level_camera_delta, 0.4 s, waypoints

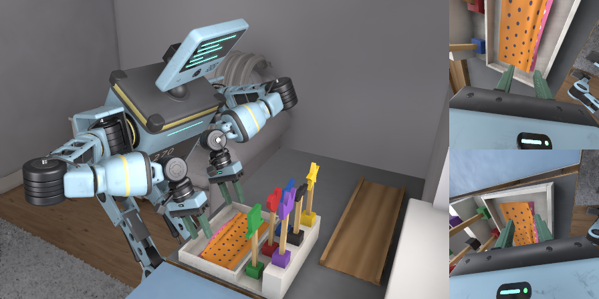R -58 693 915, 38 91 -16, -79 42 45, 42. L 42 692 1094, 35 91 -23, -78 42 46, 40. Base. Camera 774, 1 42 91, 100 -1 0

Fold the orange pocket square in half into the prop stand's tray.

R530449484500500501519 L529450483501500500520 B500500500
